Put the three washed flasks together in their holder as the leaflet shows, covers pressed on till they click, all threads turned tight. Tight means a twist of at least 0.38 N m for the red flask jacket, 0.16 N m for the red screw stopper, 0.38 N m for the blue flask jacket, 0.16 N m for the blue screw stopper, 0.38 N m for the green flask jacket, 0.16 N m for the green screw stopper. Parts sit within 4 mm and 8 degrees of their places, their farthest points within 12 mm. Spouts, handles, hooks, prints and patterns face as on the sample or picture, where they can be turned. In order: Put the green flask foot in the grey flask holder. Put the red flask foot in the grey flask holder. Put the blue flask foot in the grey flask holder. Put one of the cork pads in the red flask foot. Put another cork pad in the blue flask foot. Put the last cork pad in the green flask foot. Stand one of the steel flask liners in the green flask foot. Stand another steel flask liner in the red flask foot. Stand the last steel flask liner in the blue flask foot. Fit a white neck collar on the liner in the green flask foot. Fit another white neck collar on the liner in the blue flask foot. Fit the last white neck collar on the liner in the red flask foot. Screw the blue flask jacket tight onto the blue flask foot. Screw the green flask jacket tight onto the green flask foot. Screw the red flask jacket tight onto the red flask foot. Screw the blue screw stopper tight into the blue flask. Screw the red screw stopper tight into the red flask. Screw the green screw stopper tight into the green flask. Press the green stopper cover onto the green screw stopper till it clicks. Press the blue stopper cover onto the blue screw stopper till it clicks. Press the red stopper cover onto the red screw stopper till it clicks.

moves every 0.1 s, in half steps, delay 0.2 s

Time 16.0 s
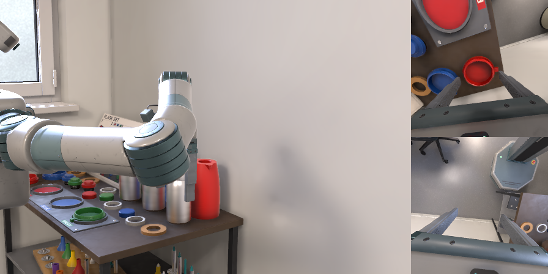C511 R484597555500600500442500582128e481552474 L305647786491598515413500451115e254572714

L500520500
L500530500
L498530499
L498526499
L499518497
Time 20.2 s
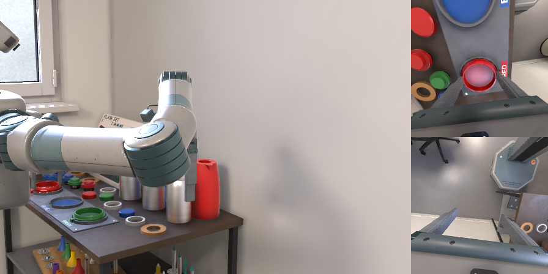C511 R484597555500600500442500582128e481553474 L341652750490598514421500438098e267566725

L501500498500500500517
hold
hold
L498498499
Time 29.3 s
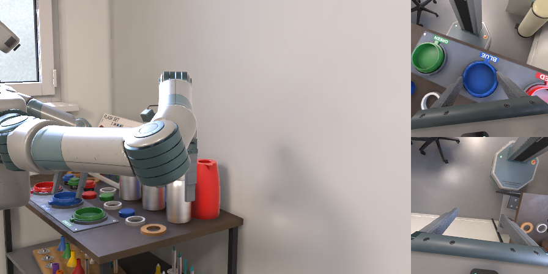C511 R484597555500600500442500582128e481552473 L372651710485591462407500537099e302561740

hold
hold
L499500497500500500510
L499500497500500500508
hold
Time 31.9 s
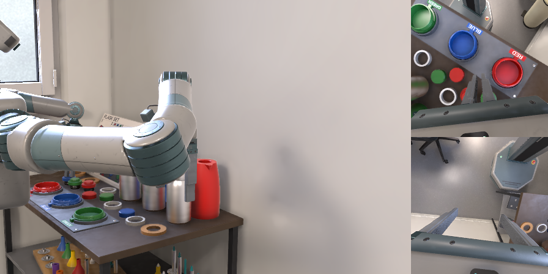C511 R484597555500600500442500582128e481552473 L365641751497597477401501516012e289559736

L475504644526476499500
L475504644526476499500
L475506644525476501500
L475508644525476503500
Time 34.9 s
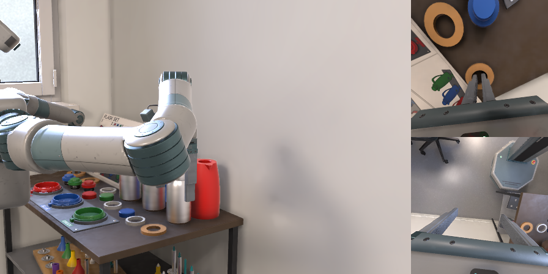C511 R484597555500600500442500582128e481552473 L353657821497599513403500476012e313565742

hold
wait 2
L499498497500500500512
hold
hold
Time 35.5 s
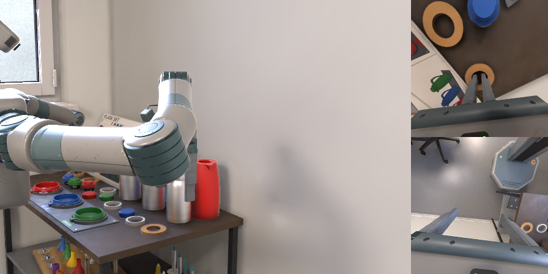C511 R484597555500600500442500582128e481552473 L353658821497599513403500476017e313565742

hold
L499488497
L499470496
L497448486
L495430468
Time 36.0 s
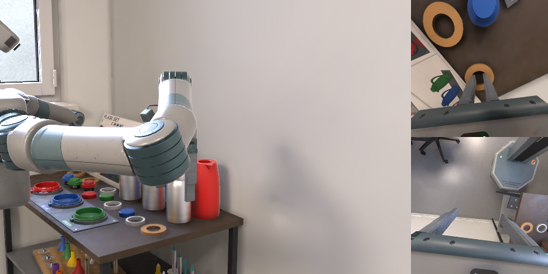C511 R484597555500600500442500582128e481552473 L353656821497599513403500476022e312565742

L490426441
L485434412
L481448389
L479464377
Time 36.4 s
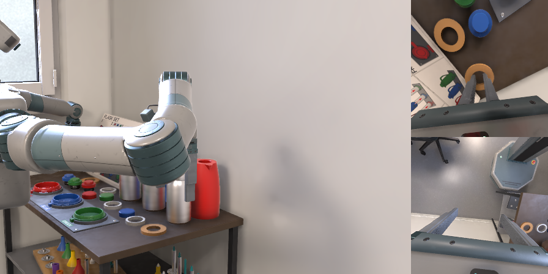C511 R484597555500600500442500582128e481552473 L352645813497599514403500476022e300560740

L477476370
L478486368
L478492368
L478496368
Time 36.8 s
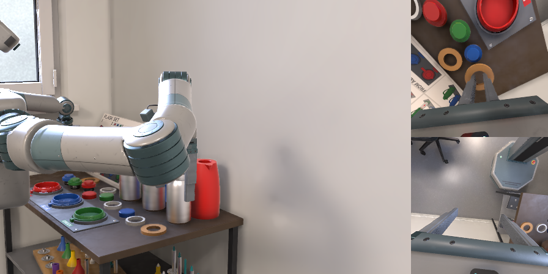C511 R484597555500600500442500582128e481552473 L348640791497599515403501476022e281561733

L478498368
L477502366497500501500
L478508373e451520465
L480516386e459522468
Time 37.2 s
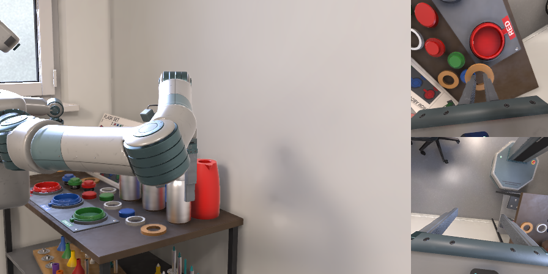C511 R484597555500600500442500582128e481552473 L344639769497599515403501476022e268564726

L484524409
L489530436
L493528461
L496518482
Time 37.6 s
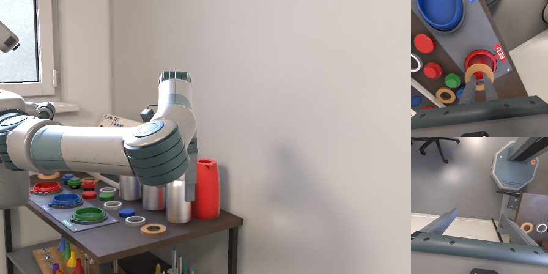C511 R484597555500600500442500582128e481552473 L341643752497599515403500476022e262567721

hold
hold
hold
hold
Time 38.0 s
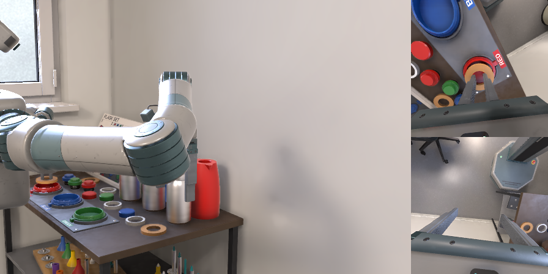C511 R484597555500600500442500582128e481552473 L341646750496599514403500476022e262568721

hold
L498498499
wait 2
L496508499
L496520499
L496526499
L498526499
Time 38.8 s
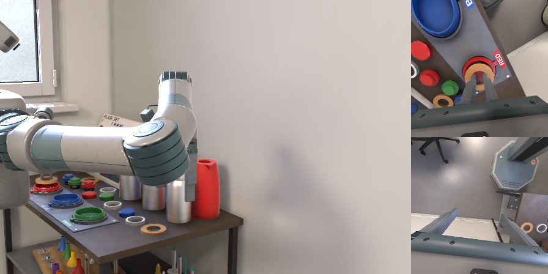C511 R484597555500600500442500582128e481552473 L341647750496599513403500476022e261568721

L501526498
L499526497
L501522498
L498516499
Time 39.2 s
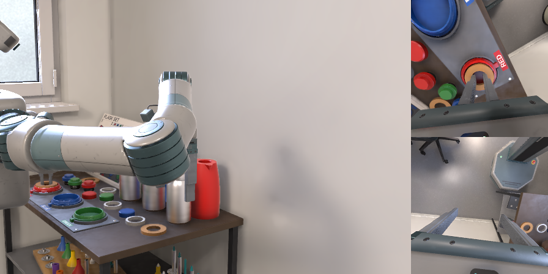C511 R484597555500600500442500582128e481552473 L341652750496599513403500476022e262567722

L500510500
hold
L499500497
L499498497
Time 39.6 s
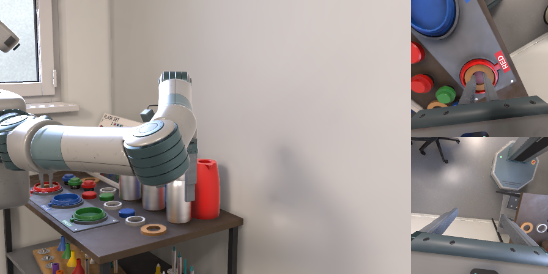C511 R484597555500600500442500582128e481552473 L341655750496599514403500476022e263567722

hold
hold
L498498499500500500490
hold
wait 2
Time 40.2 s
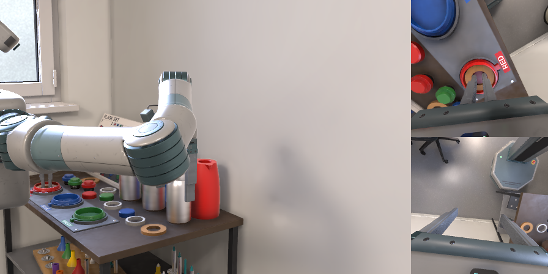C511 R484597555500600500442500582128e481552473 L341655750496599513403500476012e263567722

L501496498
L501482498
L502466501
L509446512
L523438525498500499500
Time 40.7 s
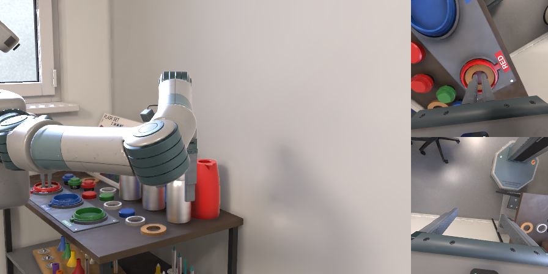C511 R484597555500600500442500582128e481552473 L341652750496599513403500476012e262567722

L544446548494500498500
L560464569492500497500
L570480581492500497500
L575492585492500497500
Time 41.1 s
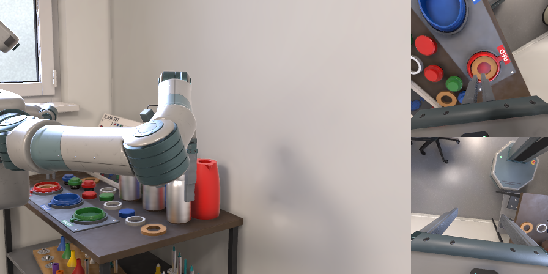C511 R484597555500600500442500582128e481552473 L347643757497599511403500476012e268565726

L577498586492500497500e603468550
L575504585492500497500e609466546
L575508587494500498500e612470543
L573512586494500498500e612484537
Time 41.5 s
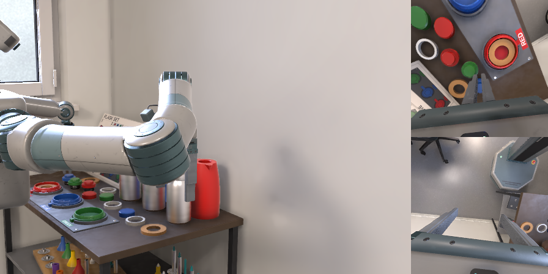C511 R484597555500600500442500582128e481552473 L361643772499600505403500476012e285559735

L567520578494500498500e610496532
L556528563e597506525
L539532544499500497500e573508516
L522532527
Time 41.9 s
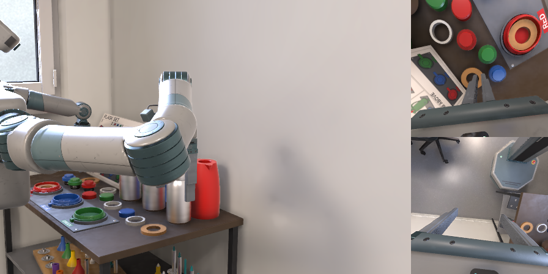C511 R484597555500600500442500582128e481552473 L373646787499600500403499476012e304557741

L510522512
hold
L500502500500500500500
hold
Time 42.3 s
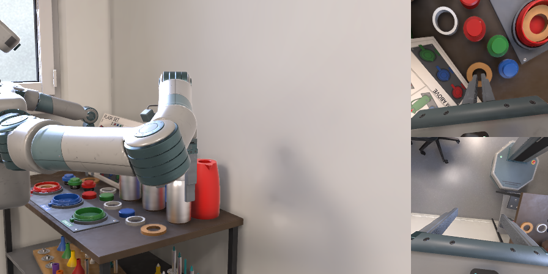C511 R484597555500600500442500582128e481552473 L376651790500600500403500476012e310559742

hold
hold
L498508499
L498520499
L498528499
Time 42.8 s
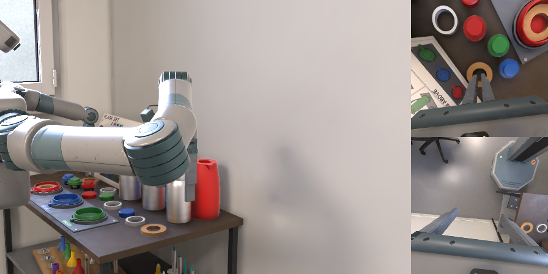C511 R484597555500600500442500582128e481552473 L376651790500600500403500476012e311559742

L498528499
L499524497
L499516497
L499508497
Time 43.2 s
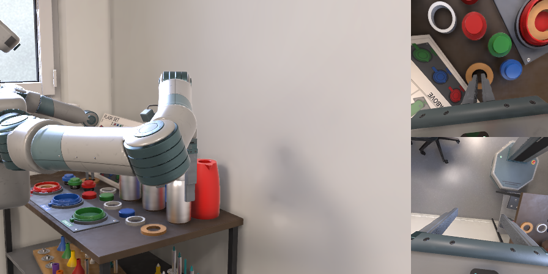C511 R484597555500600500442500582128e481552473 L376656791500600500403500476012e312561742

hold
hold
hold
L498498499500500500512
